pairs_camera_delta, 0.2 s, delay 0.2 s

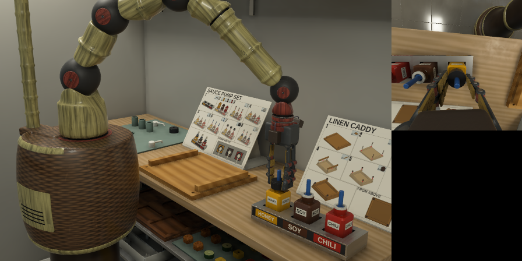R 255 150 1385, 0 96 27, -70 -20 68, 47. Base. Camera 664, 0 -96 -28

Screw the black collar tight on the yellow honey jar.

position x=+0 y=+1 z=+0 rotation rx=+0.0 ry=+0.1 rz=+0.1 grip=+14 | base forward=+0 left=+0 turn_left=+0.0
